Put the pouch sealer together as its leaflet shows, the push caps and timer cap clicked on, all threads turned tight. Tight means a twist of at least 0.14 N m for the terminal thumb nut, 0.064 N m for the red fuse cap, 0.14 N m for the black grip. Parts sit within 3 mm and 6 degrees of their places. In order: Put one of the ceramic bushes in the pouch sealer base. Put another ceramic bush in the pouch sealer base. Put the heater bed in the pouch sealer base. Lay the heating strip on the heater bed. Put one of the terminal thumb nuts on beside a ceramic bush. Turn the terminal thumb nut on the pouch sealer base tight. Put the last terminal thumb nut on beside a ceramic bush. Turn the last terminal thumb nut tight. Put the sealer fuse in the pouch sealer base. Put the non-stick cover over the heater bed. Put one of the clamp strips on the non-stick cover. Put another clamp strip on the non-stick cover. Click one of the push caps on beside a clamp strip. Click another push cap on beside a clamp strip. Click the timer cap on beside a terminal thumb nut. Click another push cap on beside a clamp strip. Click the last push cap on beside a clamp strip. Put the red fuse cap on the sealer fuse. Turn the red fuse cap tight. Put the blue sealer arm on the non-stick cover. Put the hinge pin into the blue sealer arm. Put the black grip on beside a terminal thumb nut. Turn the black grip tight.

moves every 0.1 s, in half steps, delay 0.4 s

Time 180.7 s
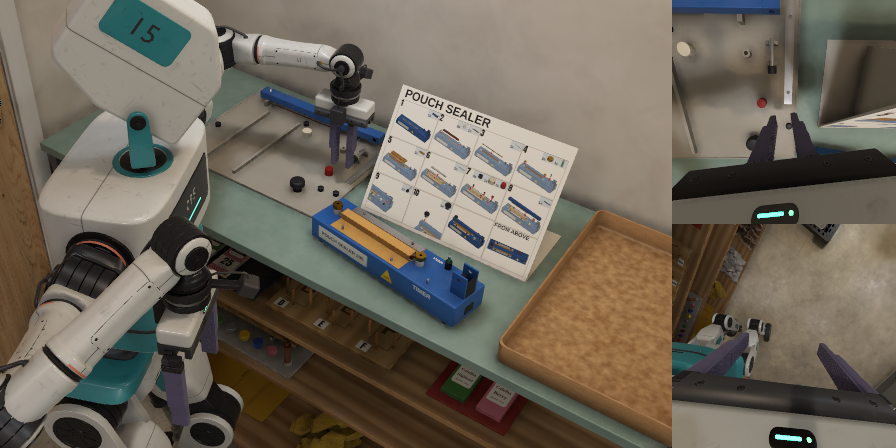C539 R451744459500600500482500402128e399712418 L509791669500600500588500453026e436729688

L514518510
L503512503501500498500
L500506500
hold
hold
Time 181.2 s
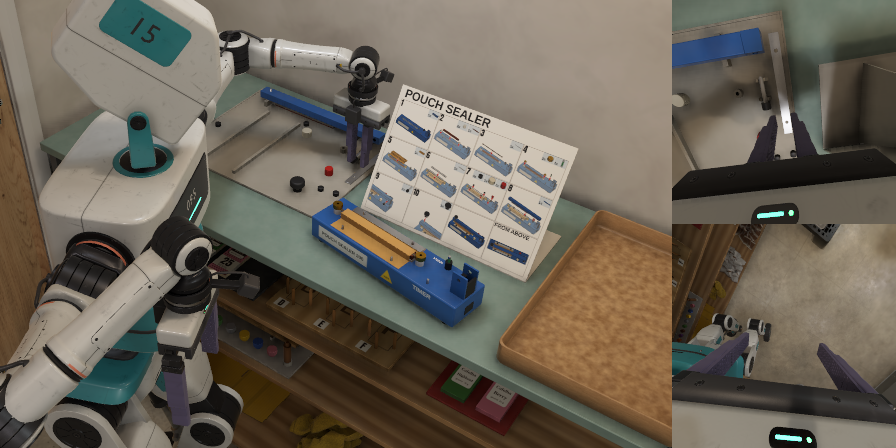C539 R451744459500600500482500402128e399712418 L518798679499600500581500442026e444731687

L501510498
L501520498
L501526498
L503524497
L502518499
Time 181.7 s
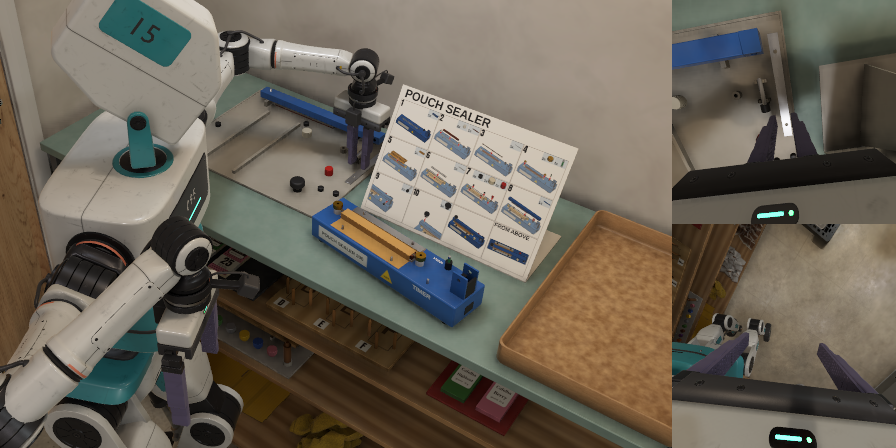C539 R451744459500600500482500402128e399712418 L518800679500600500581500442026e444731687

L500512500
L500506500
hold
hold
L496504501500502500500
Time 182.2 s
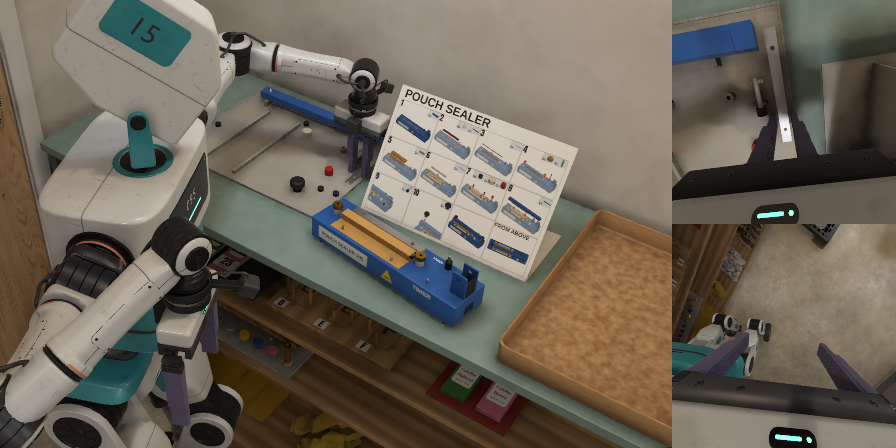C539 R451744459500600500482500402128e399712418 L519806679500600500581500442026e444731687

L493504504500504500500
L490506507
L488506507501504502500
L490506507
L492506506
hold
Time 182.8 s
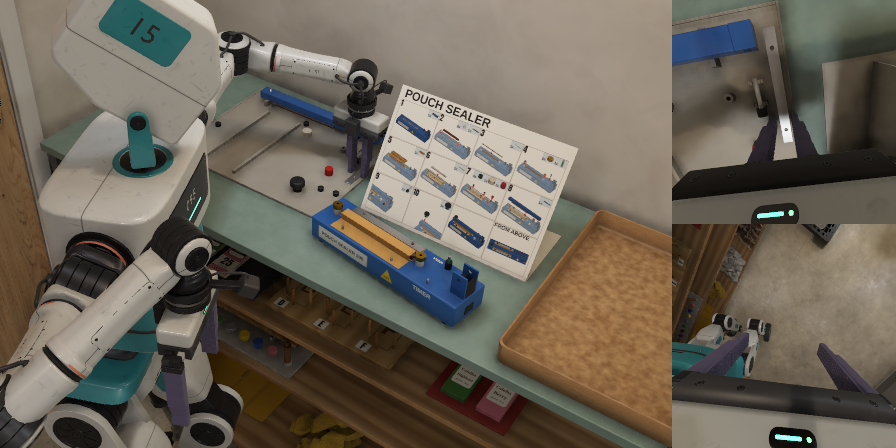C539 R451745459500600500482500402128e399712418 L518806679501600499580499441026e444731687

hold
L498504501
hold
L498502501
hold
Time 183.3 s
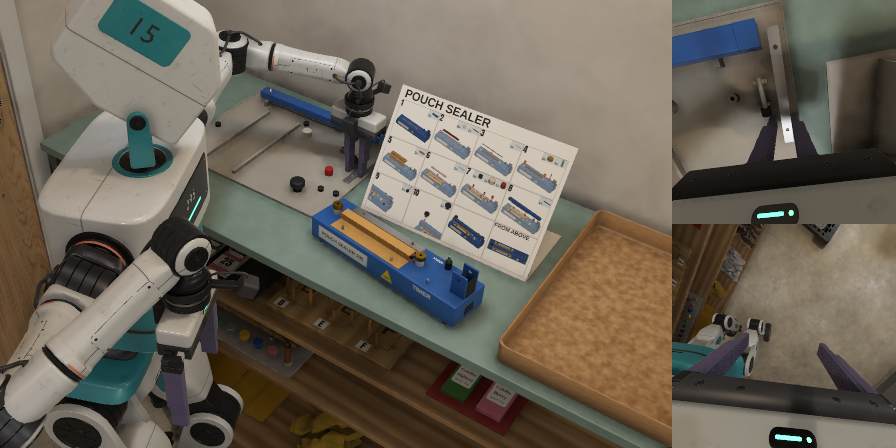C539 R451745459500600500482500402128e399712418 L517806680500600500580500440026e442731687

L498502501
hold
L498502501500500500484
hold
hold
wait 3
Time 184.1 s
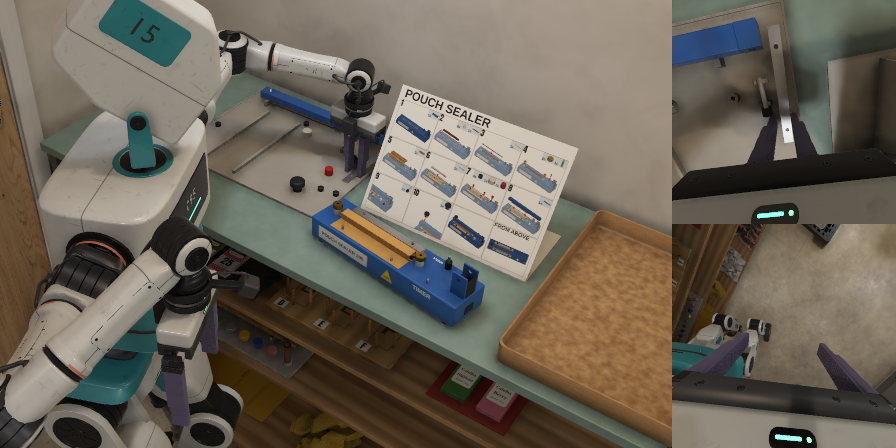C539 R451744459500600500482500402128e399712418 L517806680500600500580500440026e442731687

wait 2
L502490501500500500504
L500474500
L499446496
L497424487
L491420466500486500500
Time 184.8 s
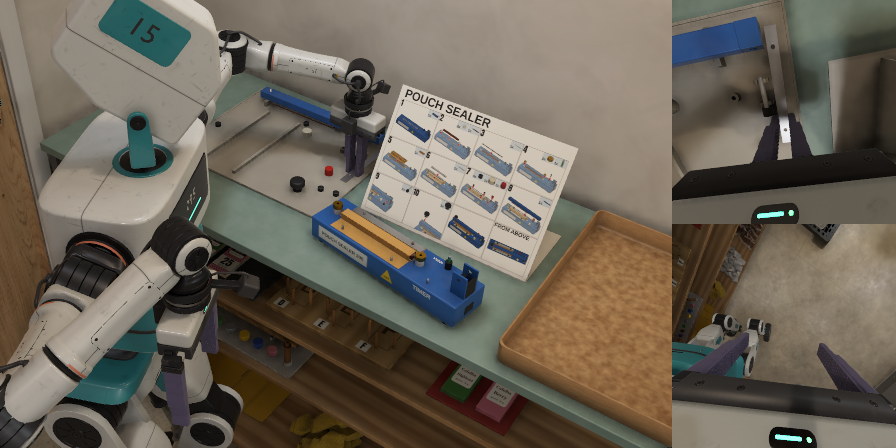C539 R451744459500600500482500402128e399712418 L516806680500600500580500440017e442731687

L486428446500472500500
L484446437500470500500
L485462434499474502500
L487478434499474502500
L492490433498472501500
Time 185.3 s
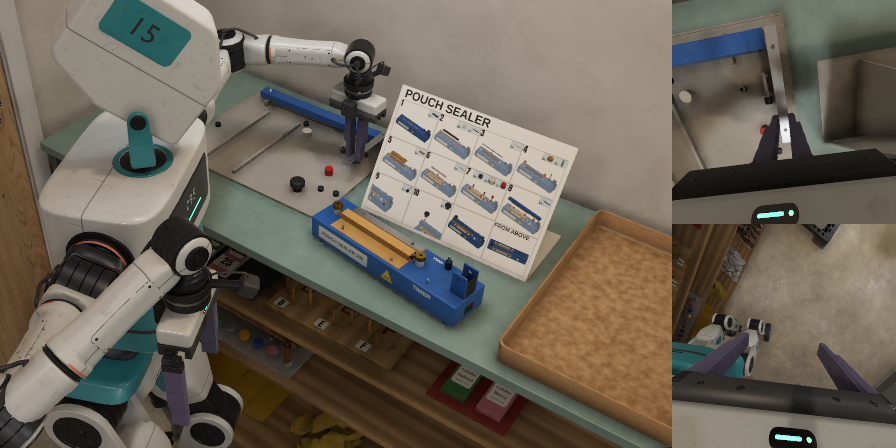C539 R451744459500600500482500402128e399712418 L515791677500600500582500443017e441729688

L493494428498468499500
L496494420498466499500
L497494416500464500500
Re500502500 L500494417499462502500e548498484
L505492416498462499500
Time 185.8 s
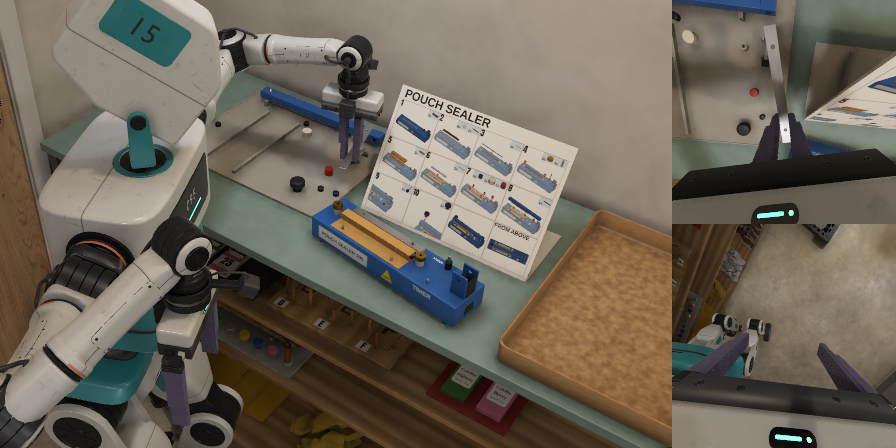C539 R451744459500600500482500402128e399712418 L512782659500600500595500467017e444730687

L511490418498464499500
L511494418498464501500
L516494419498462499500
L520494421500462500500
L525492420500464500500
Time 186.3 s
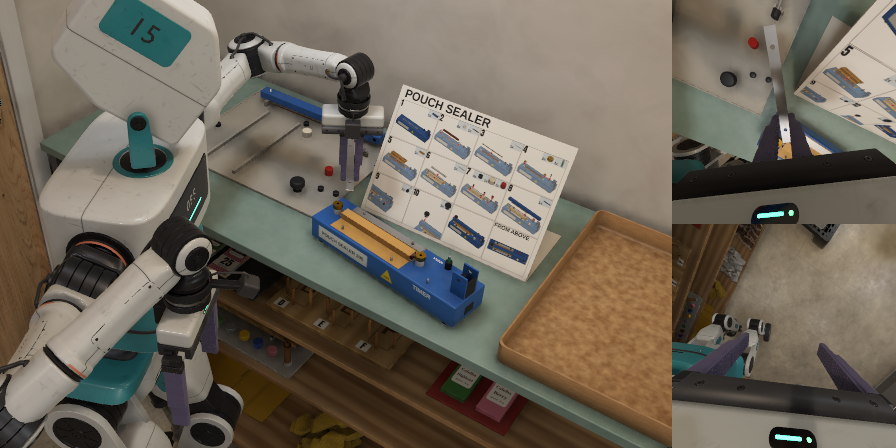C539 R451744459500600500482500402128e399712418 L512779636500600501600500502017e456730683

L528492421500464500500
L533492420499464498500
L538492417499466498500
L542496416498470499500
L539516426500470500500
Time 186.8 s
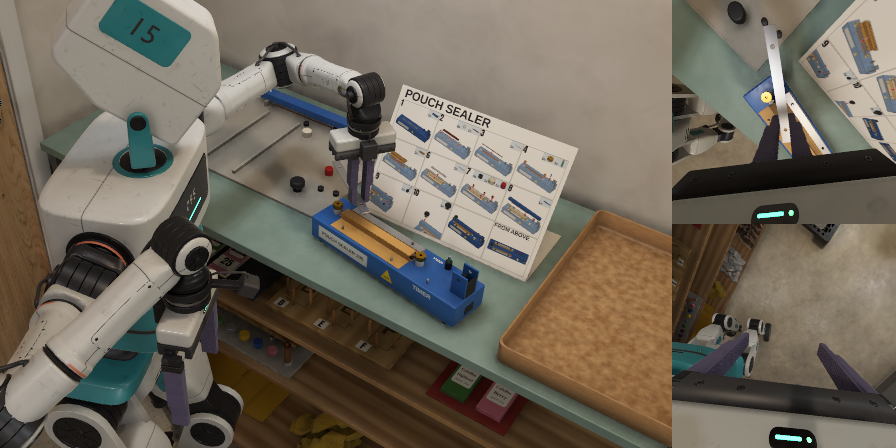C539 R451744459500600500482500402128e399712418 L516778614499600501593500536017e474730672

L533536443501470498500
L517544468499480498500
L505540491499490498500
L500528500e496506507
L499518502500498500500
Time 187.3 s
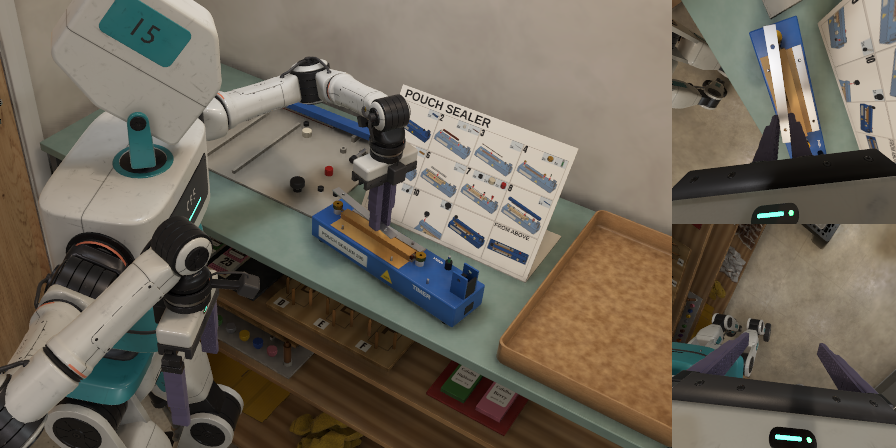C539 R451745459500600500482500402128e399712418 L527778592499600501577500563017e490729654

L500510500
L500508500
L500506500
hold
hold
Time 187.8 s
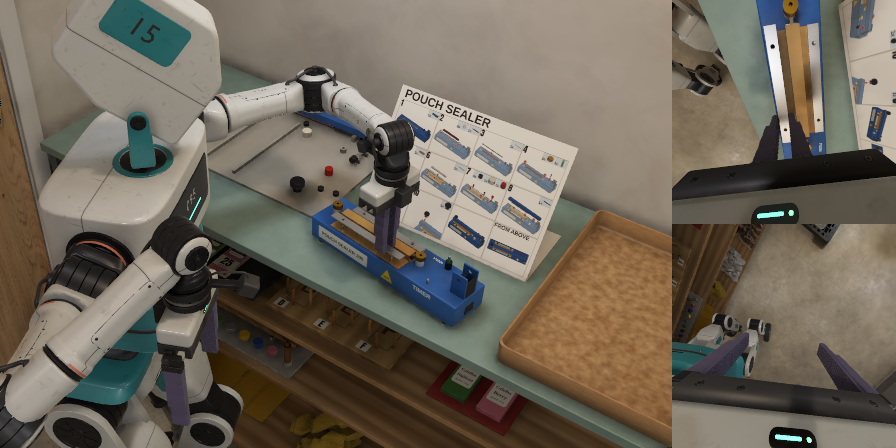C539 R451744459500600500482500402128e399712418 L529787588500600500570500571017e492732652

hold
L502502501
L502504501
L500508500
L500510500
L499510502
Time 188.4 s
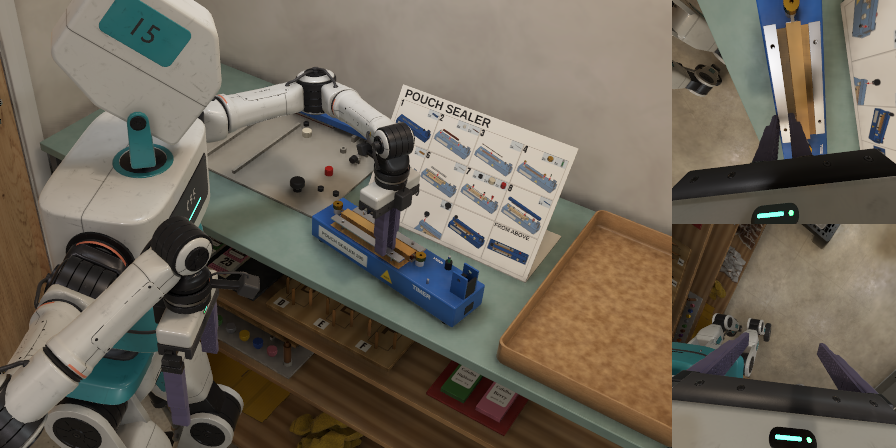C539 R451744459500600500482500402128e399712418 L529788588500600500570500571017e492733652

L499510502
L500512500
L500512500
hold
hold
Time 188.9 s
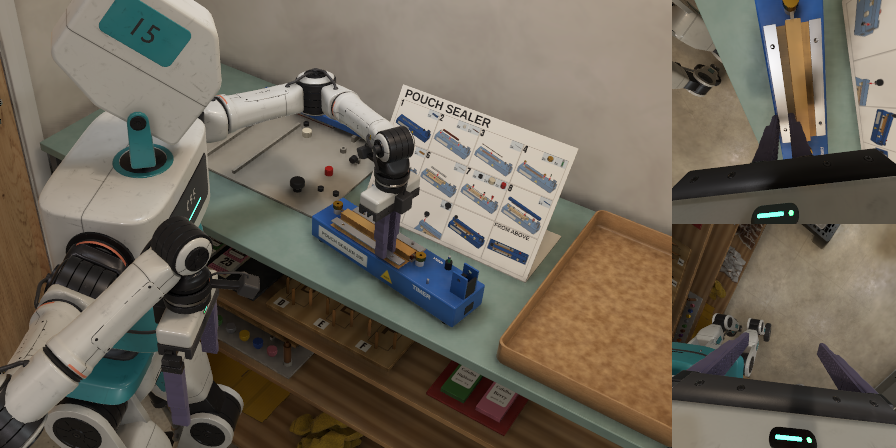C539 R451744459500600500482500402128e399712418 L529790588500600500570500571017e492734652

L500502500500500500510
L500502500500500500505
hold
hold
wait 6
L500498500
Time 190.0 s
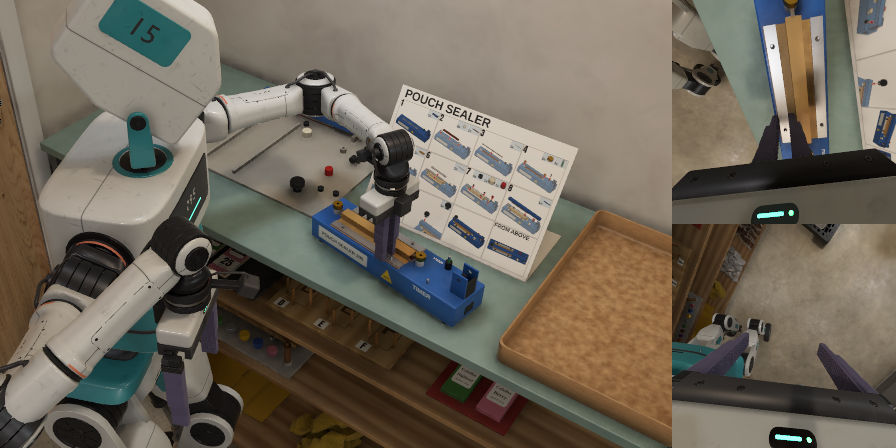C539 R451744459500600500482500402128e399712418 L529792588500600500570500571017e492734652

L500488500
L500474500
L500468500
L500470500
L501482498
hold
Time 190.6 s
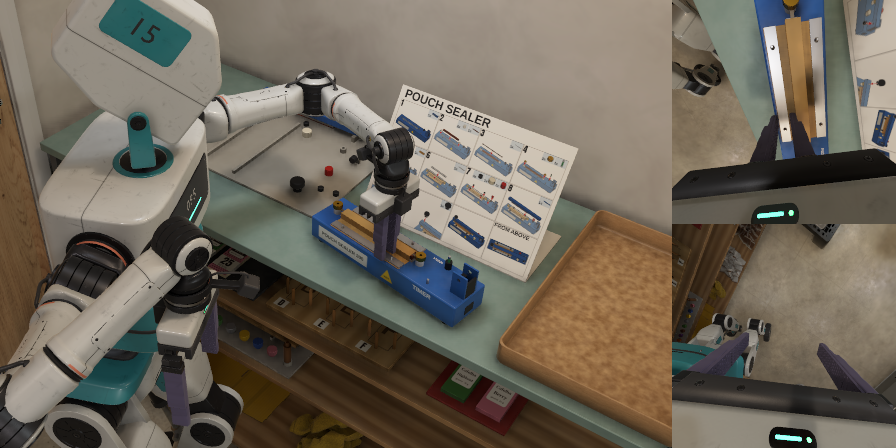C539 R451744459500600500482500402128e399712418 L529790588500600500570500571022e492734652

L500500500
hold
L499500502500500500509
L493494510
L486490521
L474490542
L459492563
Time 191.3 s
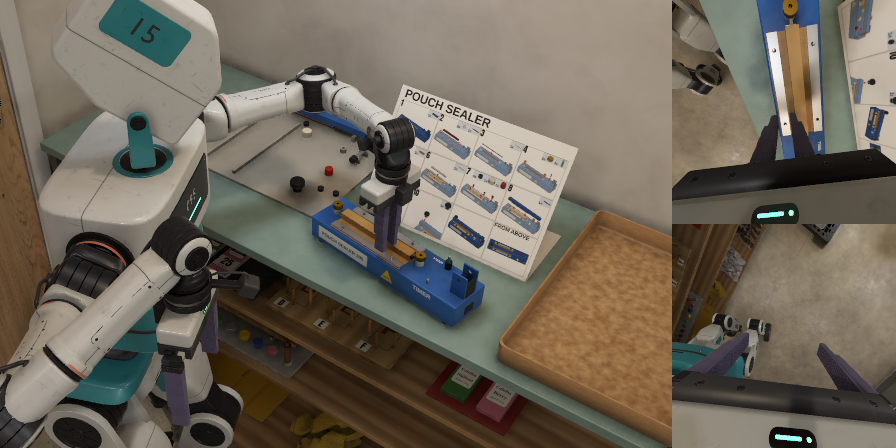C539 R451744459500600500482500402128e399712418 L529785588500600500570500571022e492732652

L449494579
L445498586
L444500588
L442500588
L440500587
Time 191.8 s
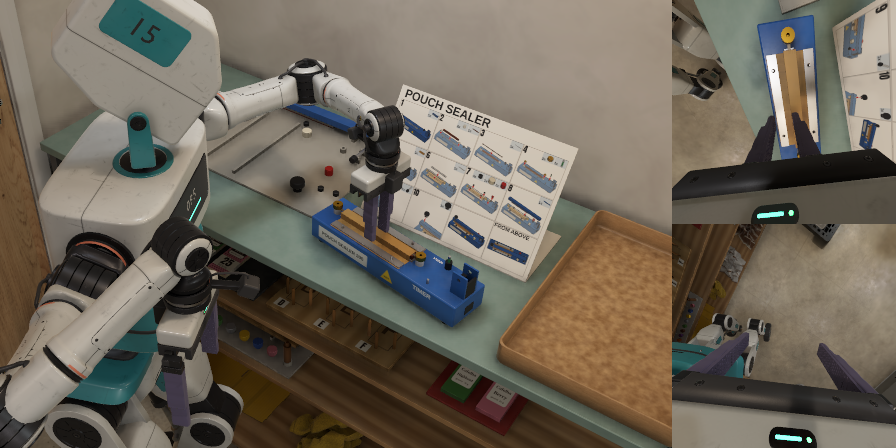C539 R451745459500600500482500402128e399712418 L523783597501600500570499571031e486731660

L442502588
L442502588
L440502587
L440504587
L440508587
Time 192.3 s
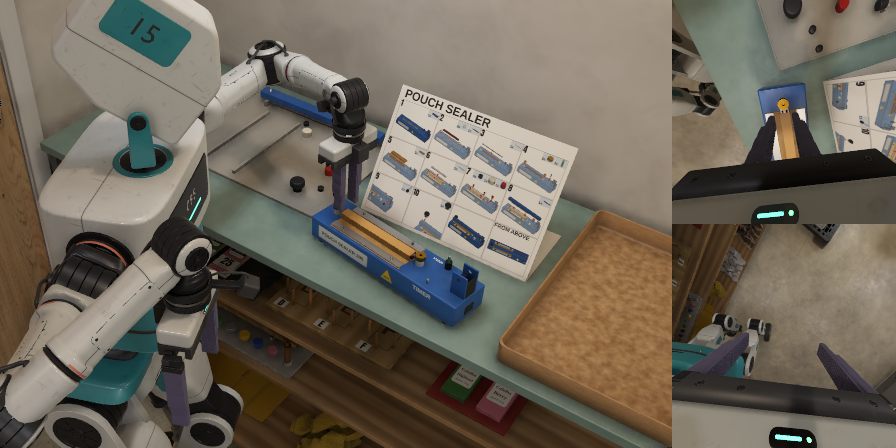C539 R451744459500600500482500402128e399712418 L508783621501600500570499571031e463731680

L440510587e388500508
L441510585
L441510585
L438510587
L438510587
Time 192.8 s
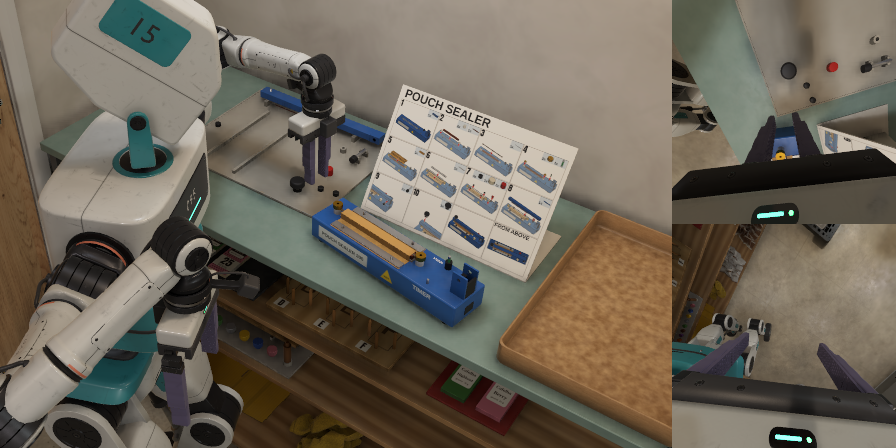C539 R451744459500600500482500402128e399712418 L491784645501600500570500571031e431728689

L439510585e418504473
L439510585e425508471
L439510585e438502470
L437510584e448500471
L437510584e452502472
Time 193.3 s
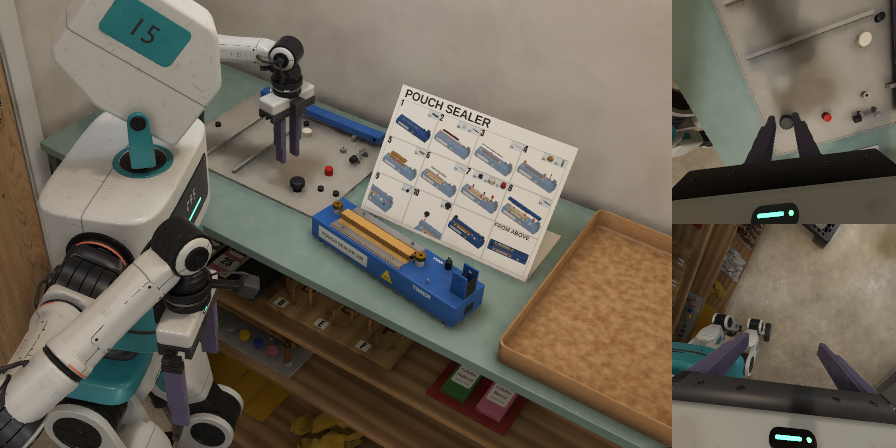C539 R451744459500600500482500402128e399712418 L474787669501600500570500571031e401728685

L437510584e459502474
L437510584e469502479
L437510582e476502483
L437508582e486502490
L435510584e491502493
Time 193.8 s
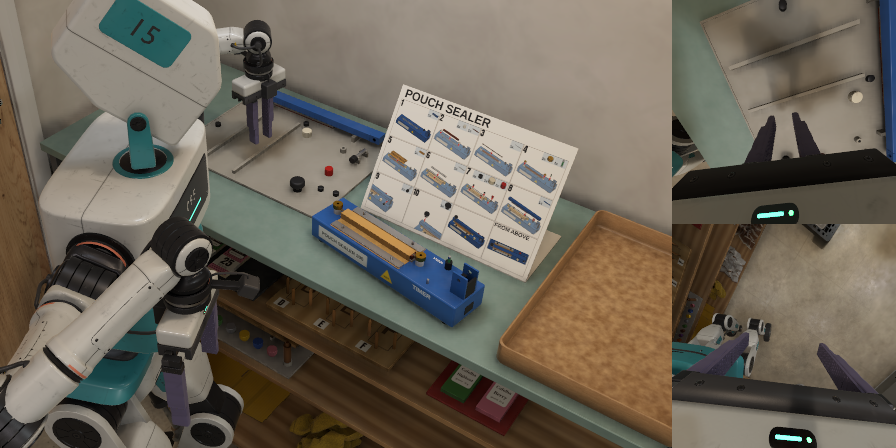C539 R451745459500600500482500402128e399712418 L457790692501600499570500571031e384730677

L436512582502498501500e495502496
L441516577e500506500
L448522566e505506505
L468530541e505512504
L489534518
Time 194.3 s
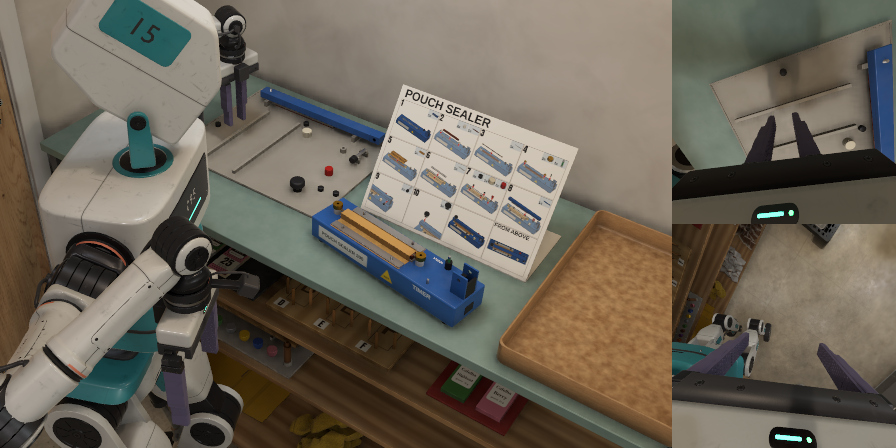C539 R451744459500600500482500402128e399712418 L439792715500600499570500571031e378730673

L501526504
L502514501
hold
hold
hold
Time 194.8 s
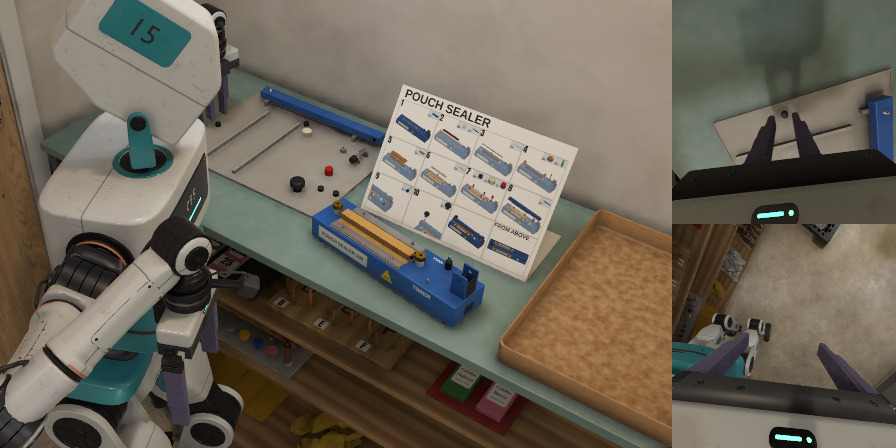C539 R451744459500600500482500402128e399712418 L428799729501600499570500572031e378733673

L500508500
L502514501
L502518501
L502516501
L500512500
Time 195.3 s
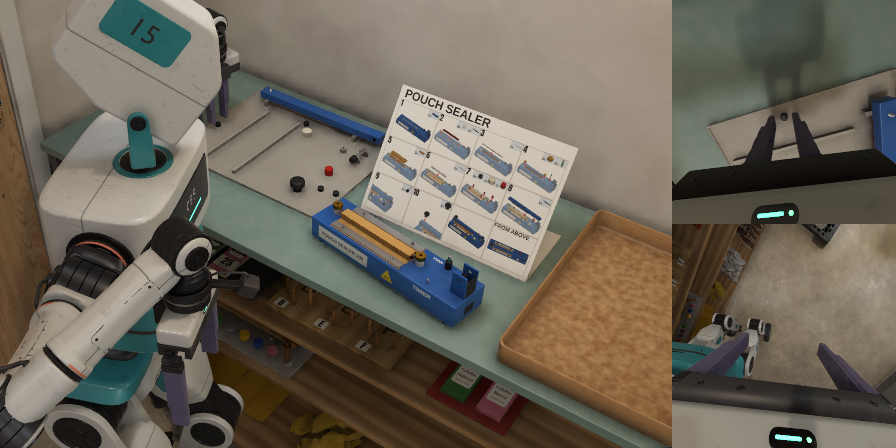C539 R451744459500600500482500402128e399712418 L428801729500600500570500572031e378734673

L500508500
L500506500
L500502500
hold
hold
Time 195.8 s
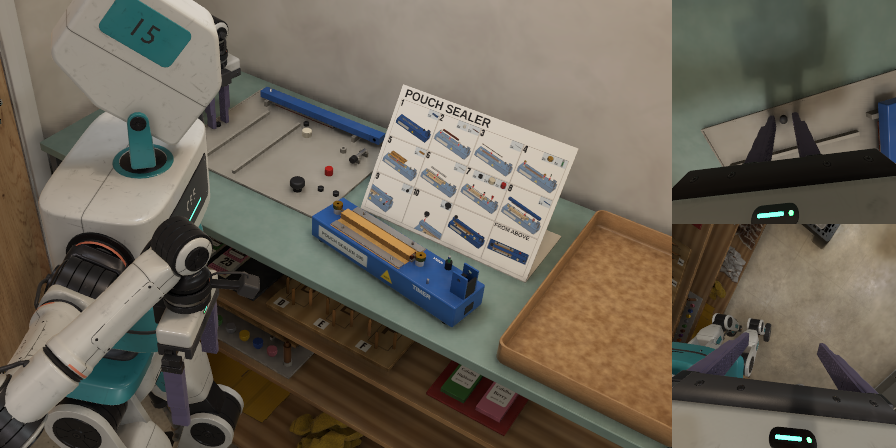C539 R451744459500600500482500402128e399712418 L428805729500600500570500572031e378735673

L500500500500500500475
hold
hold
hold
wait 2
L500492500
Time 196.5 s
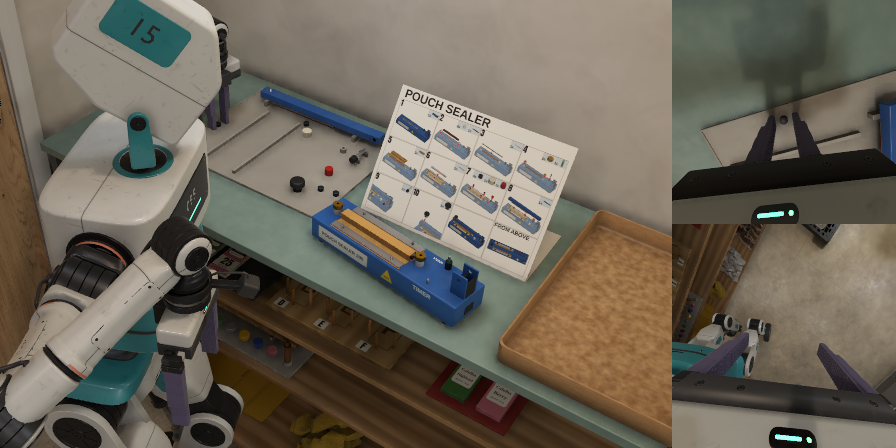C539 R451744459500600500482500402128e399712418 L428806729500600500570500572027e378735673

L500480500
L504458495500496500500
L510434486500486500500e499476502
L528436466499478502500e502480501
L550462439499474502500e500492500
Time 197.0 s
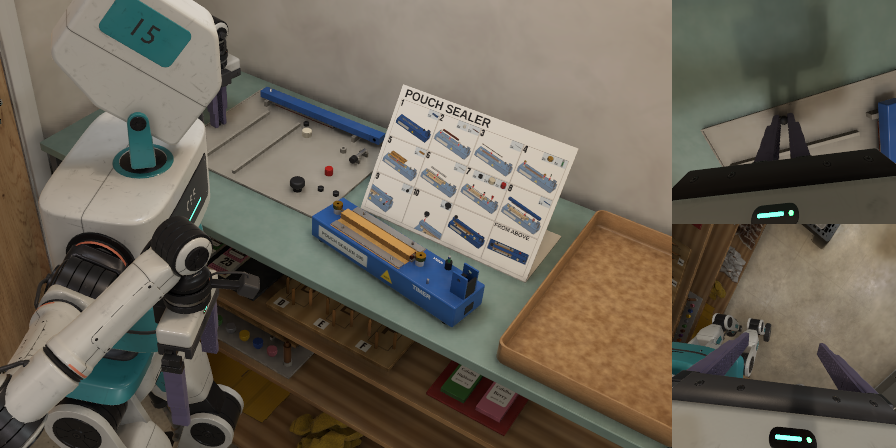C539 R451744459500600500482500402128e399712418 L428804729500600500570500572014e378735673

L565484423498474499500
L571490416499472498500
L572492414498470499500
L572492414498468499500e524500517
L573492417498466499500e531502521
